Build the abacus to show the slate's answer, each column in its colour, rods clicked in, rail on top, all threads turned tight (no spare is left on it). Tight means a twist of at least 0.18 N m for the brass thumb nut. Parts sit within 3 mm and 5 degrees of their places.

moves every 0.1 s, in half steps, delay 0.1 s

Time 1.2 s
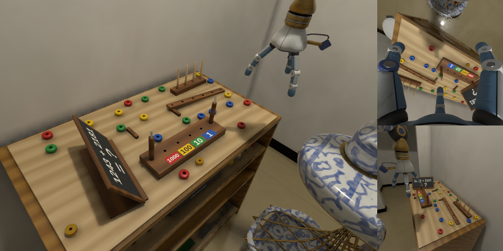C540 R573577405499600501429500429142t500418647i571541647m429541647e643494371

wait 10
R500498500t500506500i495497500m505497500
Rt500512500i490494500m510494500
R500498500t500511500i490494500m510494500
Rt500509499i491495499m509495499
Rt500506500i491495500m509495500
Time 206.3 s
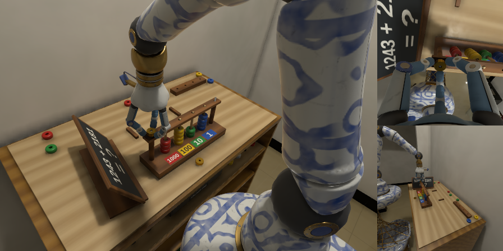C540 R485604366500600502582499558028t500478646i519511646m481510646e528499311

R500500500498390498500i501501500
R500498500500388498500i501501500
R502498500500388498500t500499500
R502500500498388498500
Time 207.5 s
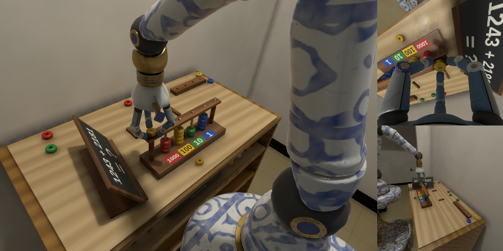C540 R485604366500600501400500509032t500476647i520512646m479512647e533499316

R500500500500386500500
R500500500500388500500
R500500500500388498500
R500500500500388498500
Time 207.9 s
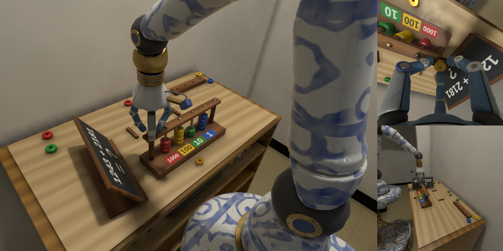C540 R485603366499600501436501423032t500476647i520512646m480512647e535498318

R500500500500388500500e500500500
R500498500500388500500
R500498500500390500500
R500500500500400500500
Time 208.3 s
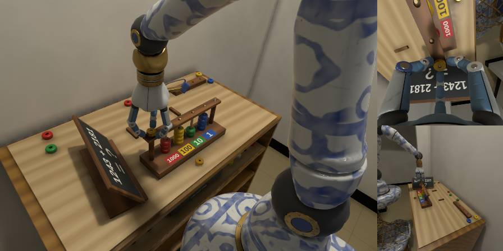C540 R485603366500600501506501400032t500476647i520512646m480512647e535498318

R500500500500416500500
R500500500500450500500
hold
R500500500500498500500
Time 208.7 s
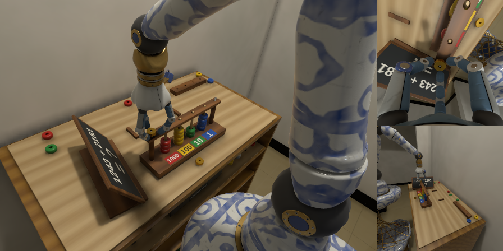C540 R485603366499600501561502421032t500476647i520512646m480512647e536498319

hold
Rt500503500i498499500m503498500
R500500500500506500500t500506500i496498500m505497500
R500500500500514500500i496498500m505497500
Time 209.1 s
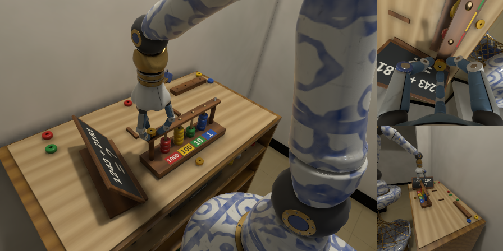C540 R485603366499600501561501421029t500478647i520511646m481512647e536498319

R500500500500528500500t500505500i496498500m504497500
R500500500500544500500t500502499i499500500m502498499
R500500500500572500500t500506497i494496497m507495496
R500500500500596500500t500511494i487493493m513492492
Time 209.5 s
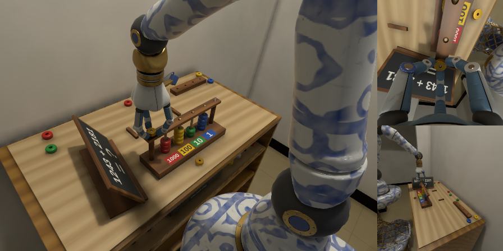C540 R485604366500600501537502407023t500481647i517510647m484510647e535498319

R500500500500606500500t500514493i484491491m517490490
R502498500500610500500m515490491
R502498500500610500500
R502498500500608502500
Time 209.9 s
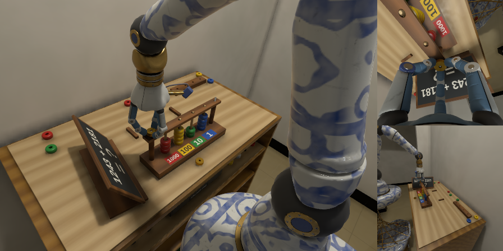C540 R485604366500600501459501409020t500482646i516509646m485509646e534498318

R500498500500608502500i485492492
R500498498500610500500
R500498498500610500500
R500498500500610500500
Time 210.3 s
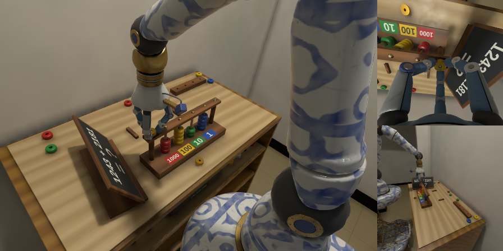C540 R485604366500600501405500469020t500482646i516509646m485509646e533499317

R500498500500608502500
R500498498500608502500
R500498498500610502500e491502488
R500498498500610500500
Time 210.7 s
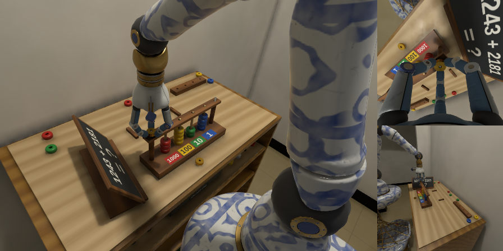C540 R485604366499600501413499549020t500482646i516509646m485509646e532499316

R500498498502610500500
R500498500502610502500
R500498500500608502500
R500498500500608502500
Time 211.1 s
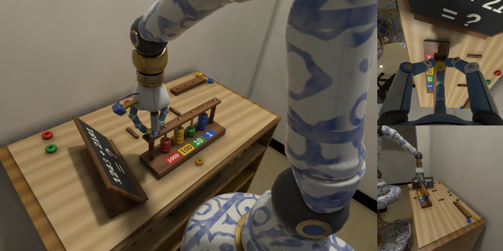C540 R485604366500600501487499599020t500482646i516509646m485509646e530499313

R500498500500610502500
R500498500500610502500
R500498500500610500500
R500498500502610500500
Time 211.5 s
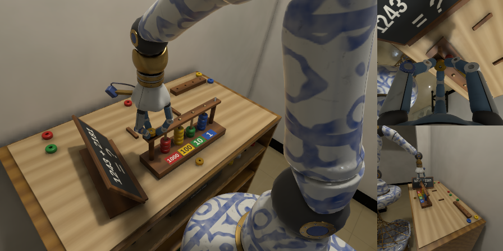C540 R485604366499600501556500583020t500482646i516509646m485509646e529499312

R500498500502610502500
R500498500502610502500
R500498500500608502500e484504481
R500498500500606502500
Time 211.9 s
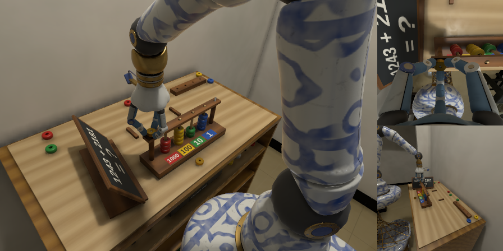C540 R485604366500600501599500514020t500482646i516509646m485509646e526500310

R500498500500598502500
R500496500502582500500
R500496500502548500500m515489491
R500498500500516500500
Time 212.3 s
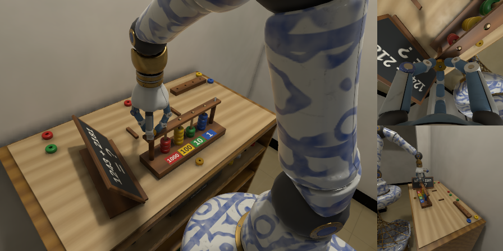C540 R485604366500600501587501450020t500482646i516509646m485509646e523501306

Rt500508497i489495495m510491495
R500496500500500500500
Rm510492494
R500498500t500507497i492496496m508494496
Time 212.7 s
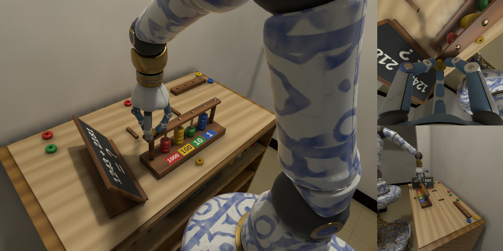C540 R485604366500600501585501447020t500482647i516510646m485509647e522501306

R500498500500492500500t500502499i497498499m503498499
R500498500500478500500t500499500i501500500m499500500
R500498500500444500500t500499500i501501500m499501500
R502500500500410498500t500498500i502501500m499501500
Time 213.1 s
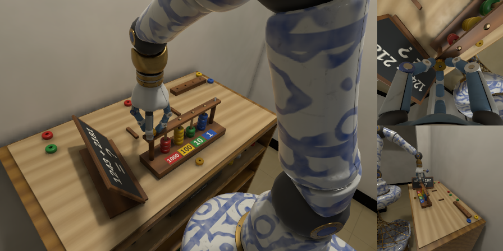C540 R485604365500600501591501459023t500481647i517511647m483509647e523501306

R502500500500394498500t500498499m498502499
R500500500500392498500t500497499i503501499m497502499
R500500500500390498500t500497500i502500500
R500500500498390498500i502500500
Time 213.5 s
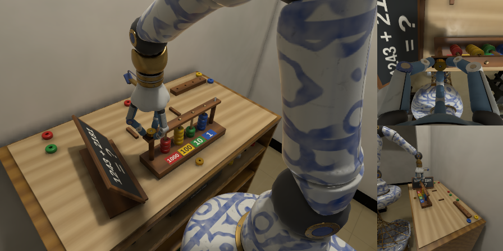C540 R485604366500600502593500536029t500478646i519512646m481511646e527500309

R500500500498392498500
R500500500500392498500
R500500500500392500500
R500498500498392500500
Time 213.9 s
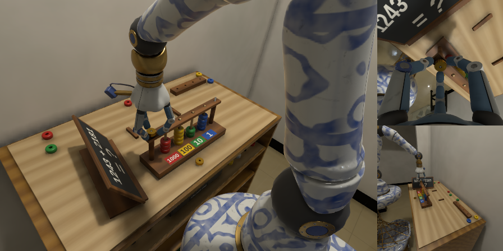C540 R485604366500600502537498593031t500476647i520511646m480512646e529499312

R500498502498390498500
R500500502500390498500
R500500500500392498500e502500502
R500500500500392498500
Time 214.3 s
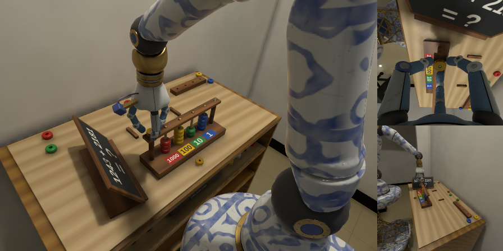C540 R485604366500600501457499590031t500476647i521511646m480512646e531499314

R500500500500390498500
R500500500498390500500
R500500500498390500500
R500500500500392498500
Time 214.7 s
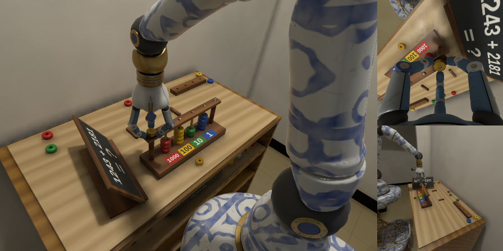C540 R485604366499600501402499518031t500476647i521511646m480512646e533499316

R500498500500392498500
R500498500500392500500
R500500502500392500500
R500500500500394498500
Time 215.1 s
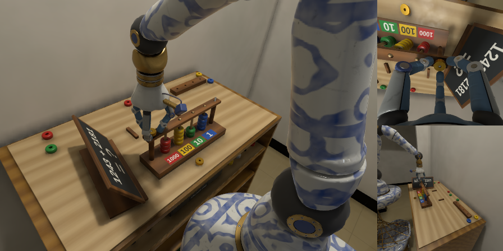C540 R485604366499600501414500449031t500476647i521511646m480512646e534499317

R500500500500402498500
R500500500500418500500
R500498500500452500500
hold
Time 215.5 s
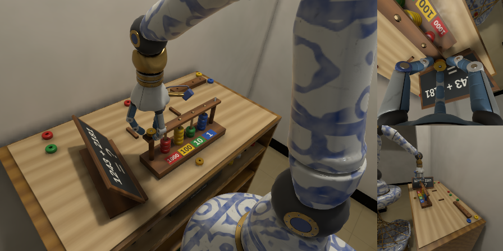C540 R485604366500600501464501407031t500476647i521511646m480512646e535499318

R500500500
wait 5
R500500500
hold
hold
R500500500500506500500t500505500i496498500m504498500
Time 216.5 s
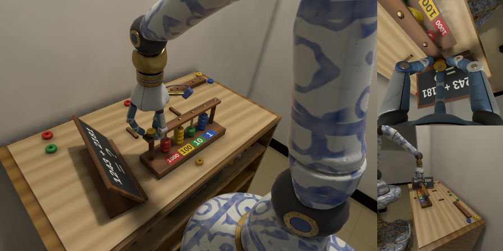C540 R485604366500600502466501406031t500476647i521511646m480512646e535499318

R500500500500514500500
R500500500500526500500t500505500i496498500m504498500
R500500500500542500500t500501500i496498500m504498500e494500493
R502500498500568502500t500503498i496498498m503498498
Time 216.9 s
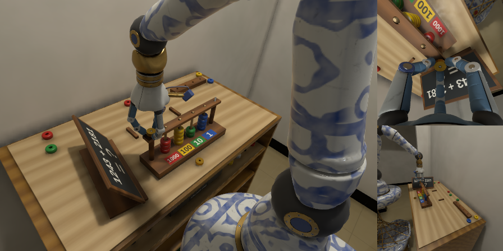C540 R485604366500600501452501412023t500481647i517510647m483510647e534499318

R500500498500590502500t500507497i492496496m507495496
R500500500500600500500t500511495i488494494m511493494
R500498500500602500500t500512495i487494493m513492493
R500498500500602502500t500513494i486493492m514491492
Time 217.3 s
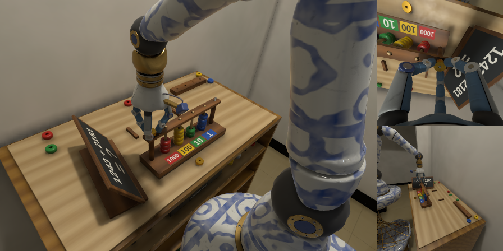C540 R485604366500600501408500462020t500481646i516508646m485509646e533499317

R500498500500600502500
R500498500500602500500
R500498500500602500500
R500498500500600502500
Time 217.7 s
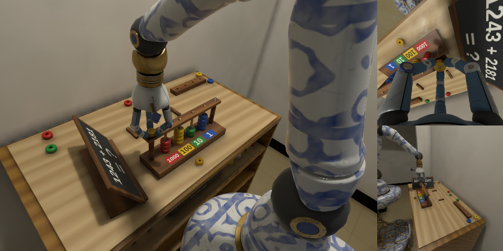C540 R485604366500600501407500537020t500482646i515509646m485510646e532499316

R500498500500602502500
R500498500500602500500
R500498500500602500500
R502498500502602502500e491500486
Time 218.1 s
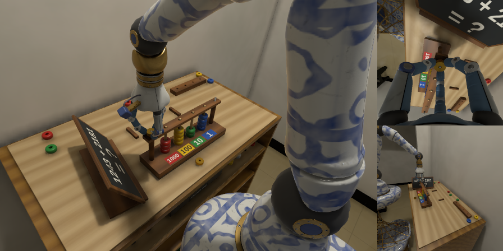C540 R485604366500600501459499591020t500482646i515509646m485510646e531499315

R502498498502598502500m513490492
R500498498500584502500
R500498500500568500500
R500498500500560500500
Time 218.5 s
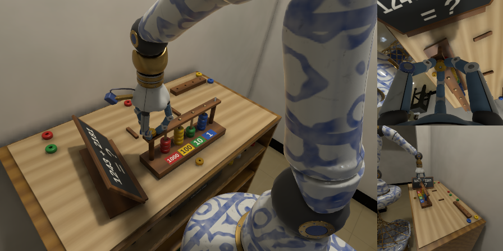C540 R485604366500600501531499595020t500482646i516508646m485510646e529499312

R500498500500558502500t500507496i490496495m507491495
R500498500502558502500t500508497i489496495m508490495
R500498500502558500500t500510496i487495494m509489494
R500498500500558500500t500511495i484495493m510488493
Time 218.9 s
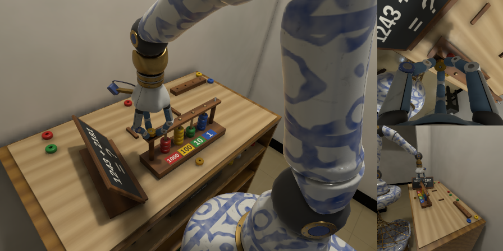C540 R485604366500600501564499577021t500482646i517507646m486511646e528499311

R500498500500558500500t500512494i483496492m510486492
R500498500500560500500
R500498498500560502500i483499493m509483492
R500498500502558502500
